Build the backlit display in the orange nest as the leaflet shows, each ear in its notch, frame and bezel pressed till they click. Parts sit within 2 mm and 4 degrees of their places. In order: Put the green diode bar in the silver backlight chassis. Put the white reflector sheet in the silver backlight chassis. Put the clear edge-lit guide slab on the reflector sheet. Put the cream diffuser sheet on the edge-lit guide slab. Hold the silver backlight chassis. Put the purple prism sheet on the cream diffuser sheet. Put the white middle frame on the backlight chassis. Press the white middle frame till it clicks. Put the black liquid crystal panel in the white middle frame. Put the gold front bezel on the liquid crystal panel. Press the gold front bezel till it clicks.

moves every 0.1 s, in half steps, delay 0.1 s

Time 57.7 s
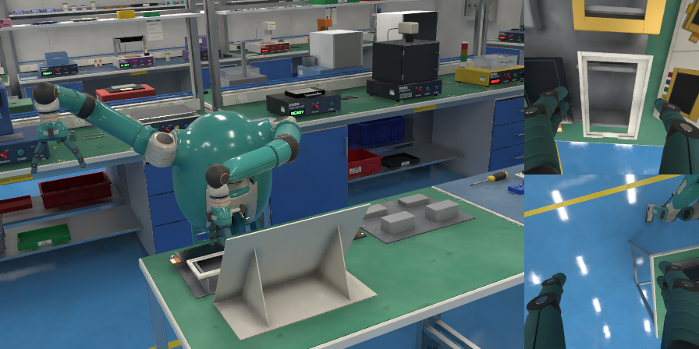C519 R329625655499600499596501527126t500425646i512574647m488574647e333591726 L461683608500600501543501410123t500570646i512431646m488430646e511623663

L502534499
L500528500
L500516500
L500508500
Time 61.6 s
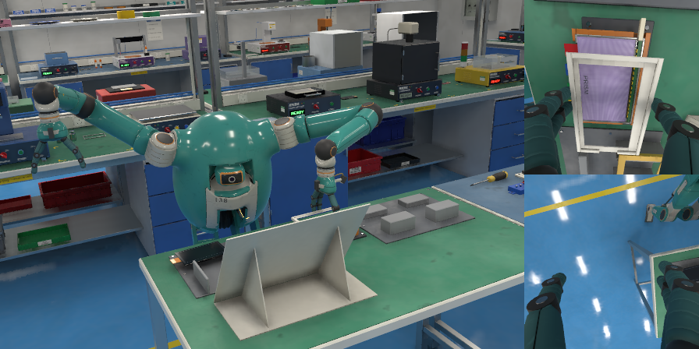C519 R329625655500600499596501527126t500425646i512574647m488574647e332591726 L546686672499600501543501410109t500564646i512438647m488438647e592613726

L518530515
L505518503
hold
hold
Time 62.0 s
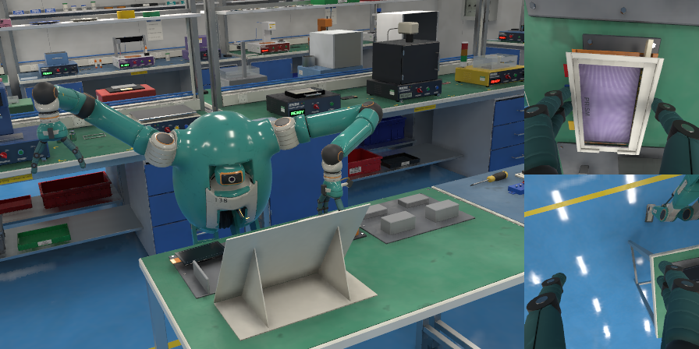C519 R329625655499600499596501527126t500425646i512574647m488574647e332591726 L550691675499600501542501409109t500564646i512438647m488438647e593614733

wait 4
L498506501
L498510501500498500500
L500512500
L500510500
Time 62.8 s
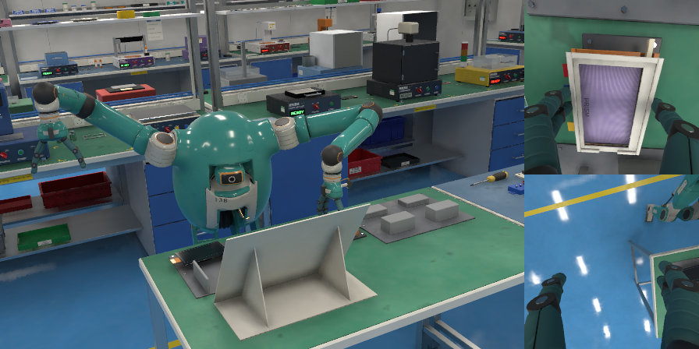C519 R329625655499600499596501527126t500425646i512574647m488574647e332591726 L550692675500600501543501410109t500564646i512438647m488438647e593615732

L500508500
hold
hold
L500500500t500493501i500504501m500504501
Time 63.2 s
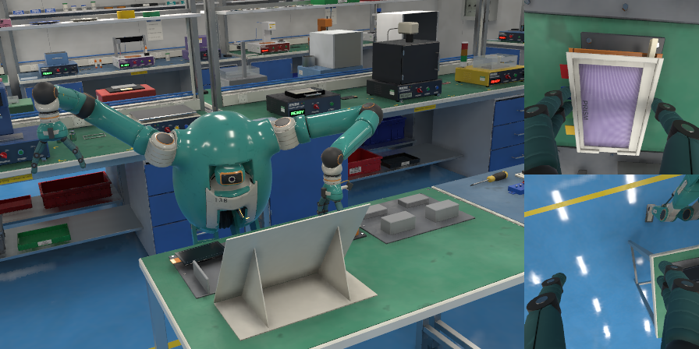C519 R329625655499600499596501527126t500425646i512574647m488574647e333591726 L550694675500600501543501410109t500564646i512437647m488437647e593615732

Lt500498500i500501500m500501500
Lt500501500i500499500m500499500
Lt500502500i500498500m500498500
Lt500503500i500498500m500498500
Lm500498500
Lt500502500i500499500m500499500
Li500499500m500499500
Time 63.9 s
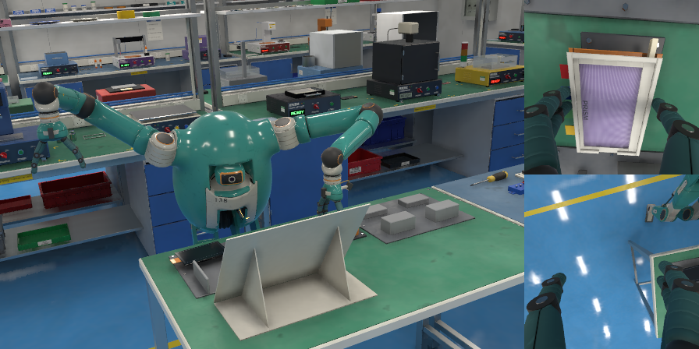C519 R329625655499600499596501527126t500425646i512574647m488574647e332591726 L550694675500600501543501410116t500568646i512434647m488434647e593615732

Li500499500
L500494500i500499500m500499500
L500488500
L500484500
L498482501t500496500i500503500m500504500
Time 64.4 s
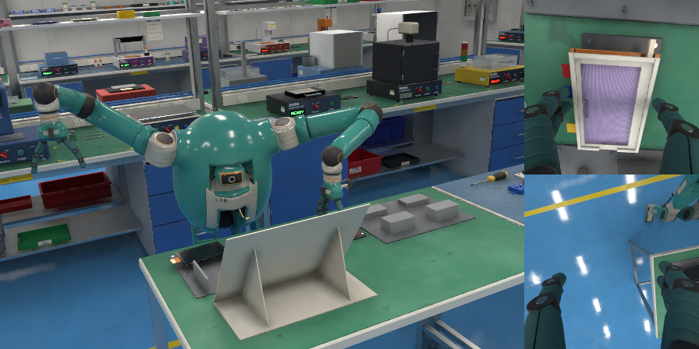C519 R329625655499600499596501527126t500425646i512574647m488574647e332591726 L550692675500600501543501410117t500568646i512433647m488433647e593615732

L492484494503500501500t500488500i500511500m500511500
L484490489505502503500m500511500
L477498487t500491499i500510499m500510499
L479502488i500504500m500504500e493496473
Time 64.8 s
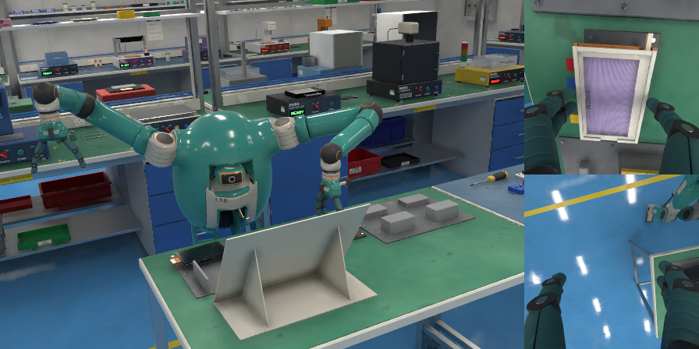C519 R329625655499600499596501527126t500425646i512574647m488574647e332591726 L548689673498600503543503410097t500557646i512443647m488443647e593614730

L487502494t500503500i500501500m500501500e494494483
Lt500501501i500504501m500504501e499498496
Lt500499500i500501500m500501500
Lt500498500i500502500m500502500
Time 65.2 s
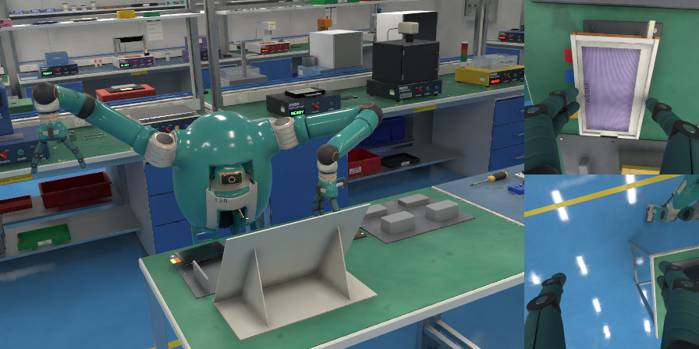C519 R329625655499600499596501527126t500425646i512574647m488574647e333591726 L546690672499600503543504410094t500558646i512447647m488447647e592614727

Lt500494500i500504500m500504500
Lt500499500i500501500m500501500
Lt500495500i500503500m500503500
Lt500501500i500498500m500498500
hold
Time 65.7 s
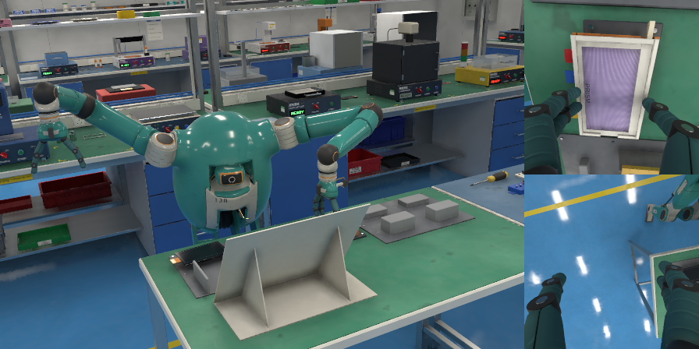C519 R329625655499600499596501527126t500425646i512574647m488574647e333592726 L546690672498600503543504410085t500552646i512450647m488450647e592614727

L500506500
L500512500
L500514500
L500514500
